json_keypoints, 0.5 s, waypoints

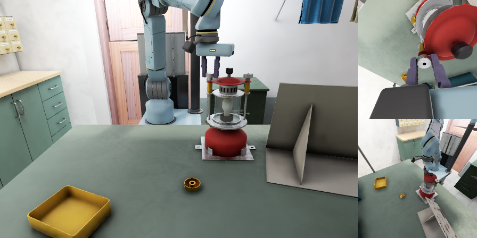R 474 217 260, 1 0 -100, 37 93 0, 25. Base. Camera 1184 180 405, -92 -7 -39, -6 100 -3
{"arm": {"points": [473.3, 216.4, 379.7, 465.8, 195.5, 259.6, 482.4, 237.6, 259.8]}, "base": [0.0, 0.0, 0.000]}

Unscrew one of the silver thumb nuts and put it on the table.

{"arm": {"points": [466.5, 218.0, 378.8, 445.4, 196.9, 258.7, 488.9, 238.7, 258.9]}, "base": [0.0, 0.1, 0.000]}
